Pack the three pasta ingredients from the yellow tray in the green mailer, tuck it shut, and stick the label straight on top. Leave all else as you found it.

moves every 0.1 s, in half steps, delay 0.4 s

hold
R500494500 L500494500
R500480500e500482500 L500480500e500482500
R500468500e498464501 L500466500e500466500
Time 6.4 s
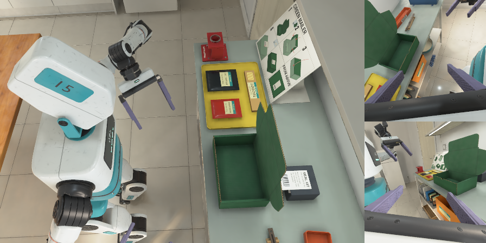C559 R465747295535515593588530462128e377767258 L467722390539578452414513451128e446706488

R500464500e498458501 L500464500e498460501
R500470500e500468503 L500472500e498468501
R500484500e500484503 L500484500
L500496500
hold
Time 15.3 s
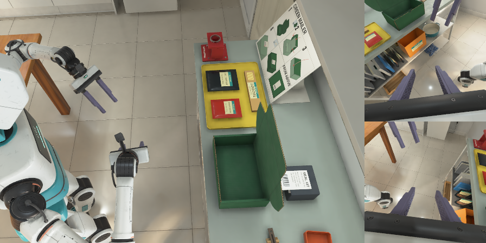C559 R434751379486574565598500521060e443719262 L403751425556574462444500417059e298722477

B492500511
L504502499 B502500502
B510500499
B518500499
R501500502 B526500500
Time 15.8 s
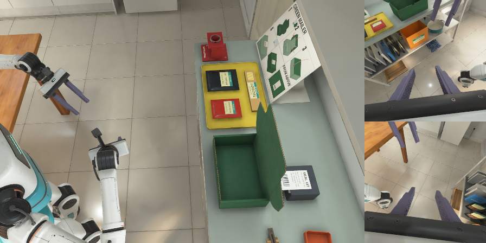C559 R418751382479574563595500532060e440719267 L382751424560574469454500411059e272722463

B534500500
B540500500
B546500501
B552500501
B557500500
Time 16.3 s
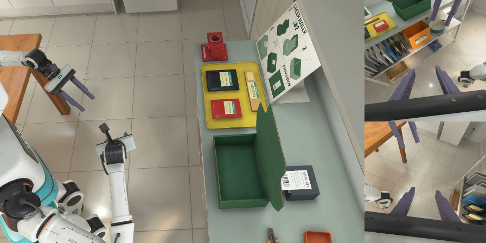C559 R426751388479574564595500532060e446719271 L389751430560574469454500411059e278722468

B562500500
B565500500
B567500500
B568500500
B569500500
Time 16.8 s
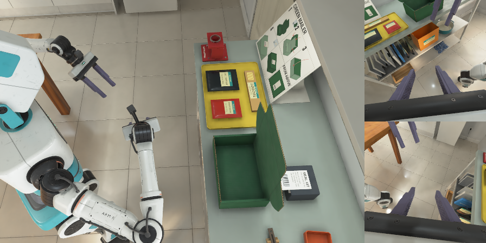C559 R450751409479574563595500532060e472719294 L414751451560574469454500411059e304722490

B568500500
B566500500
B564500500
B561500500
B556500500
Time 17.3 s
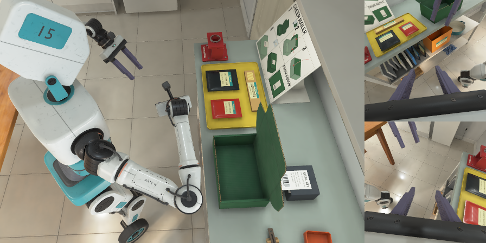C559 R480751434479574563595500532060e501719319 L443751476559574469454500411059e333722515

B551500500
B545500500
B539500501
B532500501
B525500500
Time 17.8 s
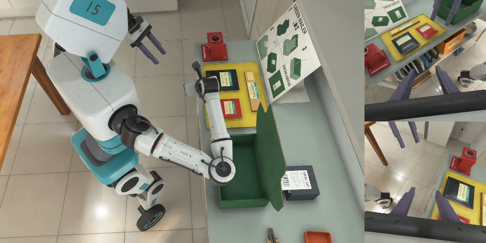C559 R503751454478574563595500532060e522719336 L466751496559574469454500411059e354722533

B517500499
B509500500
B502500497
B499500489
B499500476
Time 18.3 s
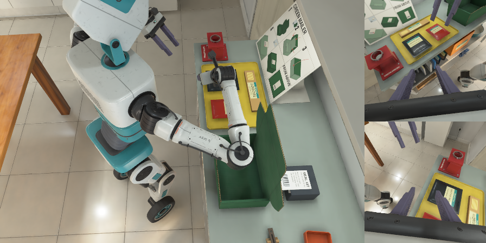C559 R517751466478574563595500532060e539719351 L481751508559574469454500411059e371722547

R502500499 L502500499 B500500463
B501500453
R500500497 L502500499500502500500 B501500444
B500500436
L502500499 B500500430
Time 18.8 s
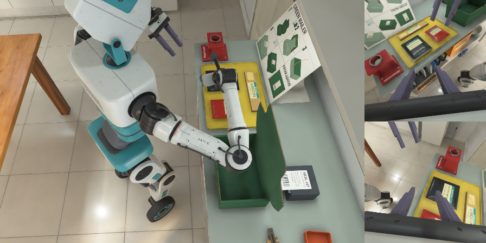C559 R519751461482574564596500527060e536719347 L485751505558574466450500414059e375722549

B500500427
B500500426
B500500427
B500500430
B500500435
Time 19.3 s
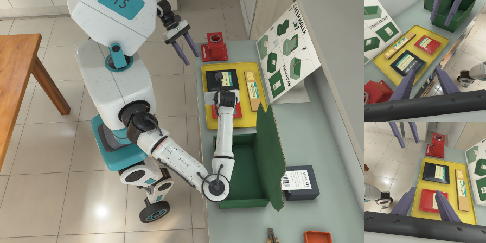C559 R527751433500574567600500500060e511719317 L506751484546574451428500431059e414722556

B500500442
B500500452
B500500463
B500501474
R501500502 L500500503 B500501486
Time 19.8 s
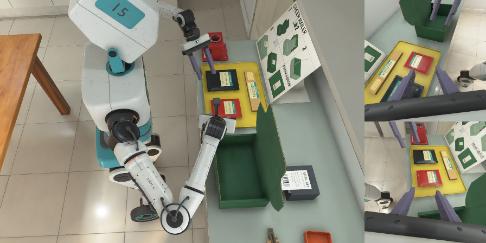C559 R527751407516574565597500476060e486719299 L519751462533574442413500450059e444722554

R501500504
hold
hold
hold
R506508538493494500500 L507508532510506503500
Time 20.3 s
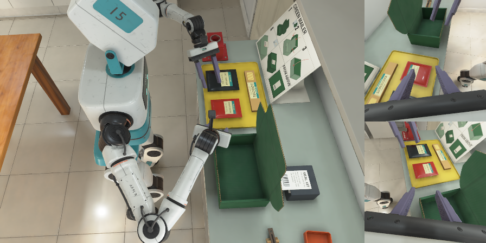C559 R525751396523574563594500466060e470719292 L523751451527574439408500460059e461722550

R514516577488488501500 L514518567518512504500
R518518592487486503500 L519520581521514504500
R515516589484486502500 L517520578522514506500
R514516587484488502500 L516518576522514506500
R515518589486488501500 L517520578522514506500
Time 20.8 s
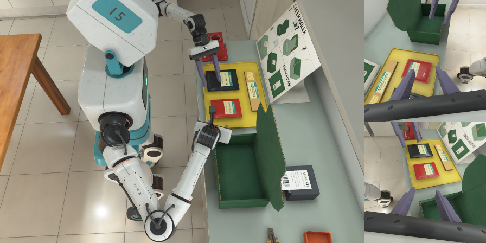C559 R526752402520576561595499470060e475720295 L524752456524578442407501463059e461722551

R515518589486486501500 L517520578522512506500
R516516586486486501500 L517518578522512506500
R516514586487488500500 L517518578522514503500
R516516586487488500500 L517520578522514503500
R516516586486486501500 L519522577522512506500
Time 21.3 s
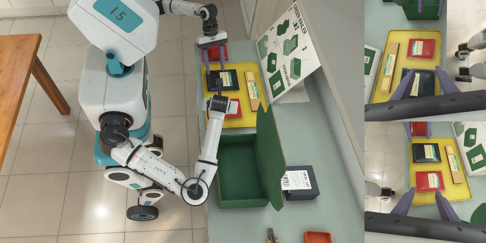C559 R531757427510585552598499483060e500722321 L529758478513589456403502476059e462720551

R517518588486486501500 L519526574522512506500
R516526583487488500500 L514534565520512503500
R516536576490490500500 L511542554517510502500
R511560550494492499500 L506556538511506501500
R505576524497496500500 L506562521506502501500
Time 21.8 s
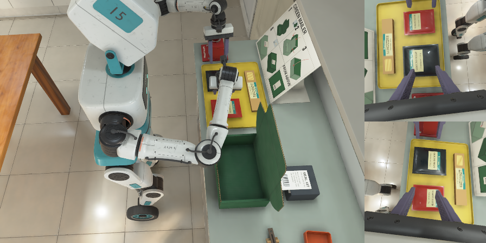C559 R536763454501592538600500498060e512717359 L534765502503597476400501491059e466719549

R503552508 L502540509
L501512502502500499500
hold
hold
R501520502 L500520500
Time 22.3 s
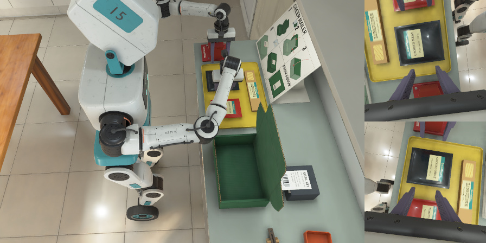C559 R538777466498595532600501504060e510720375 L536778511500599484400500496059e466722548

R501540502 L500538500
R501542502 L501542502
R500536500 L501538502
R500532500 L500532500
R498528501 L499526498
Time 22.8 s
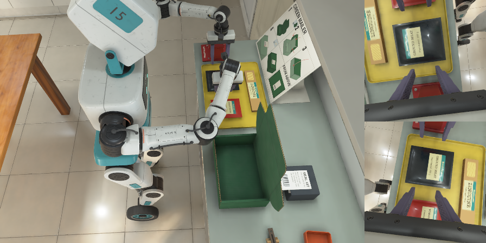C559 R538780466498595532600500504060e510721375 L536781511501599484400500496059e466722548

R499516508 L501516492
R499504516 L502506483
R499502521 L500504477
R500502520 L500504477
R500502513 L501504484
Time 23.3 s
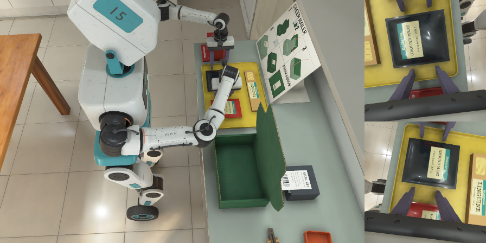C559 R538789467498595532600500504060e508726376 L536790511501599484400500496060e465725548

R500498510 L502500486
R500484510 L502486486
R500464507 L501466482
R498444491 L500446467
R498436471504502499500 L500438447
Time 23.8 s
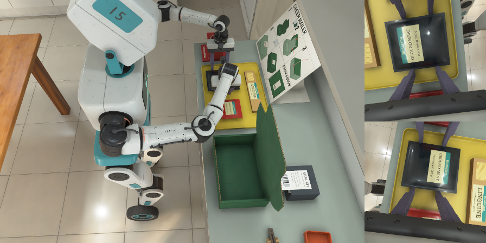C559 R538789469498595531600500504060e508725380 L536790509501599486400500496059e467726547

R500444447 L503446425494502499500e529488485
R499454430 L502456408e540492477
R500460422 L500460399493502500500
R499462420 L501462396
R501462419 L501462396
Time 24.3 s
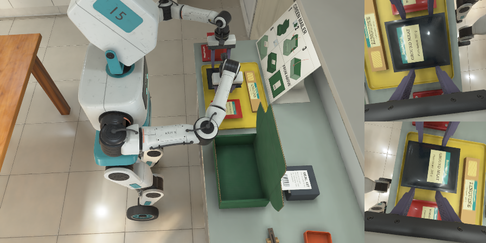C559 R538777461499595531600500504060e511720371 L537778500501599486400500495059e471723545

R501462419 L501464396
R499464417 L501466396493502500500
R499470417 L501470396492502499500
R501478416 L502480395492502499500
R501488413 L503486392490502500500
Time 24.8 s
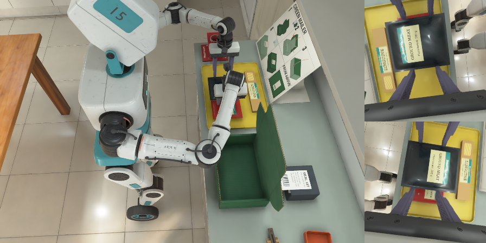C559 R538769439499595531600500504060e511718352 L537769478501599485400500496059e481722538

R503494412 L504492391490500500500
R503496412 L504494391490500497500
R503496412 L504494391490500497500
R501496413 L503494389490502500500
R503498412 L501496390490502500500
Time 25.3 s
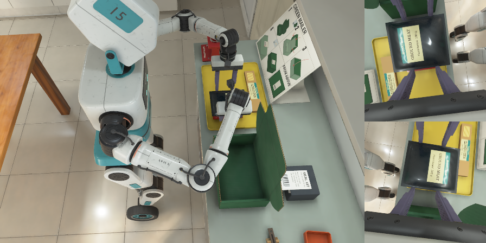C559 R539764413499595531600500504060e505716329 L537764452500598481400499496059e494722523

R504496414 L501496390490500497500
R504496414 L503494392490500497500
R503498412 L504494391489500499500
R504500414 L504496391
R507500417 L507498394492500499500
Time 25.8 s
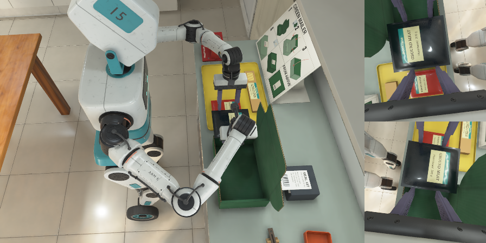C559 R540763383498595531600500504060e492717308 L539764422501597476400500496059e504721501

R510500421 L510498399490500497500
R514504426 L515500405490500497500
R519508433 L519504410490500497500
R521508439 L519506417490500497500
R513504467 L513502445
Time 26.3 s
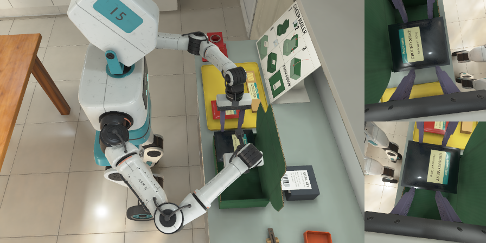C559 R542764360498595531600500504060e482716299 L540764398500596473400499496059e507720483

R505500496
hold
L500496490
hold
R500504510 L499504488
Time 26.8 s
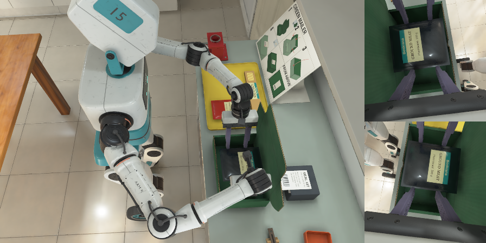C559 R546766343498595531600500504060e477715296 L544766382501595469400500496059e506717465

R500526513 L500524490
R501550514 L500546493
R500562513 L500560490
R499564511 L499564488
R499560511 L497560490
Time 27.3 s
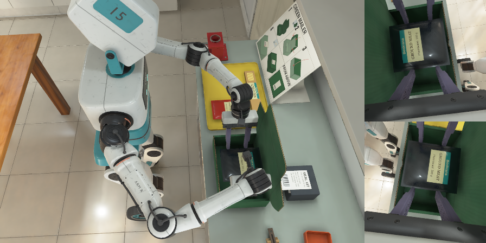C559 R546767343499595531600500504060e477716296 L544768382501595469400500496059e506717466

R500554513e498508501 L497550490
R501542512e502508503 L500540490
R500526507 L500526493
R501512494 L498510507
R501488484 L498486517
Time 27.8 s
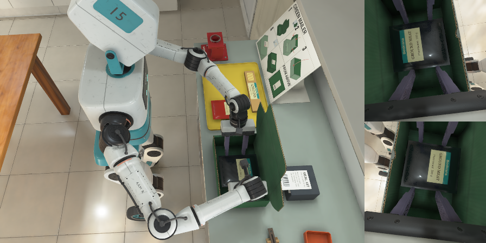C559 R546784343499595531600500504060e476721296 L544784382501595469400500496059e504726466

R501446484 L499446516e508486517
R501410494 L500408507
R498398501 L499396506
R497406512500506500507 L499404516498500501500
R495426542503518500500 L495428546491500502500
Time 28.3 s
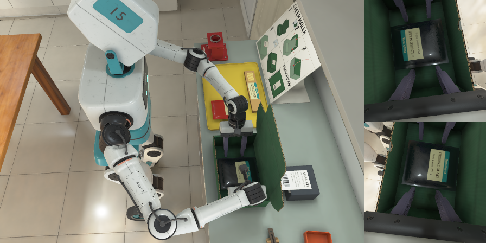C559 R546787341499595532600500504060e475721296 L544787384502595468400500496059e504729469

R491450570504530499516 L493454576487500500500
R491474590506540498500 L489478594486500501500
R489490597508544497518 L487492598484500502500
R488496600508544497500 L488498600486502501500
R488496600508546497508 L488500600486502501500
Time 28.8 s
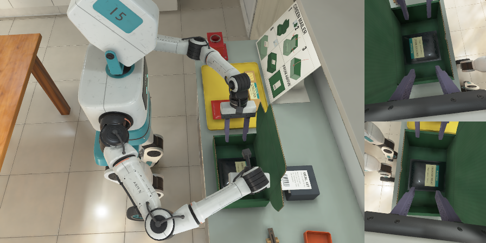C559 R545762350504594534600499490066e476714295 L543762394502593462400501496059e507721482

R488496600508546497500 L492502602484500502500e452536595
R487494598508544497509 L501504600486500501503
R489496597508546497500e550502542 L517510598487502500500
R490498596508546497507e557500552 L534514593488502501504
R492504597508544497500 L549522586491500502500
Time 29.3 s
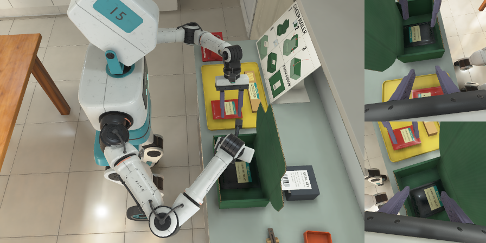C559 R542760374521592533588497453092e478715297 L541760419502587450400500496059e500727507

R495510595508542497506 L560526578494500499504
R499516594505542496500 L568528572494500499500
R504520593505540496505 L572528568496500501503
R506526594504538495500 L575528568497498500500
R506530586504534495505 L572526564496498498500
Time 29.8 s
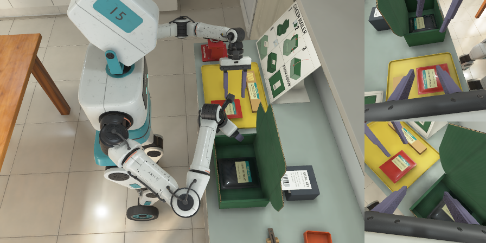C559 R539760402537589527561498420114e494717311 L549764444502580441400500497066e489733524

R506528576502530496500 L562524558
R507528565502526496500 L556522550499500498500
R507528568502526496504 L544518537
R509532577502530496500 L521510517502500499503
R505528569502526496500 L506502505
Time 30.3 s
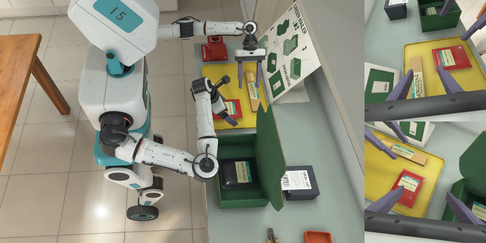C559 R541767427548587513528499404124e509721341 L569771463502577436400499497069e493730520

R502514536
R502502506502502499500
hold
hold
hold
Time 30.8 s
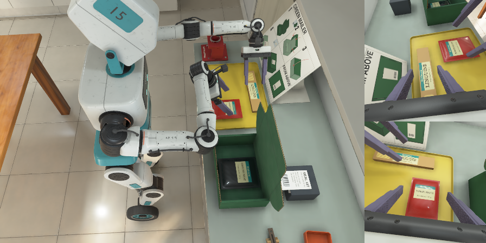C559 R543774446553585501503499400128e510725370 L576774470502576435400500497069e500724511

hold
hold
R499524496 L500522497500498500500
R498544494500498500500 L499544496
R499548496 L499548496
R499542496 L502540499
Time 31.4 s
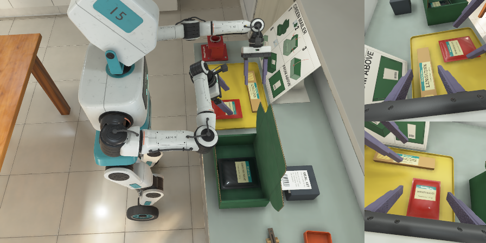C559 R543774445553585502504500400128e510725369 L576774470502577436400500497072e500724511

R500536497 L502536499
R500530500 L500532500
R500518500 L500520500
hold
hold
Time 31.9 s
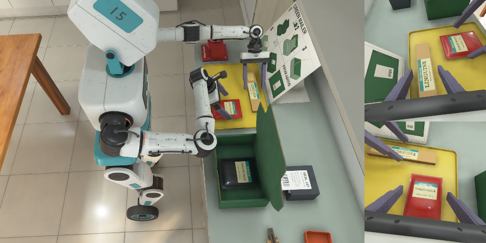C559 R543784444553585502504500400128e509730367 L576783469502576436400500496072e499728509

R500500500500500500495 L500498500500500500495
hold
hold
hold
L500500500500500500495
R500500500500500500495
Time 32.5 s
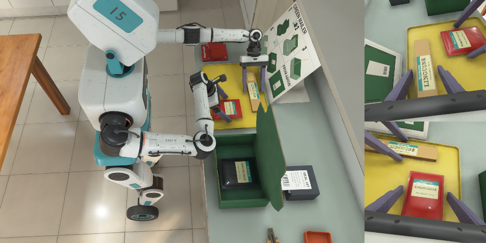C559 R543788444553585502504500400128e508732367 L576788469502576436400500496072e500729507

L500500500500500500495
R500500500500500500495
L500500500500500500495
R500500500500500500495
L500500500500500500495
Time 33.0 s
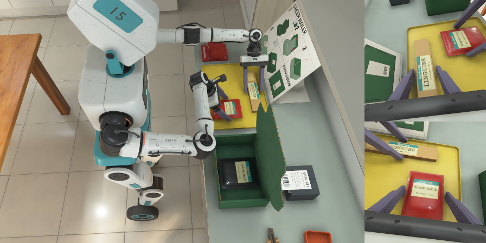C559 R543788444553585502504500400118e508732367 L576788469502576436400500496062e500729507

R500500500500500500495
L500500500500500500495
R500500500500500500495
hold
R500500500500500500495
